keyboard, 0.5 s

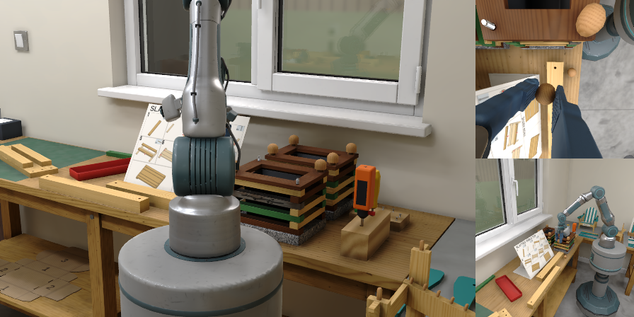R -74 466 1702, 0 100 -1, -76 -1 -65, 29. Base. Camera 647, 0 27 96, 100 0 0

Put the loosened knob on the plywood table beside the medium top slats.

> a69 f82 s6 e48 l1 x11
